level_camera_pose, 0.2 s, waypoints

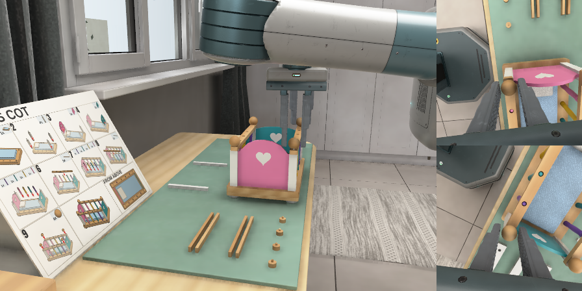R 242 214 1150, 0 100 0, -100 0 -9, 31. L 173 214 889, 0 100 0, -98 0 20, 31. Base. Camera 374, 0 24 97, 100 0 0
R560553537500600500400500491031 L543554472500600500402500520031 B500500500

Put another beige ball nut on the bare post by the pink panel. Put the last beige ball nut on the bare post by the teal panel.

R560554537500600500400500490040 L543554472500600500402500520040
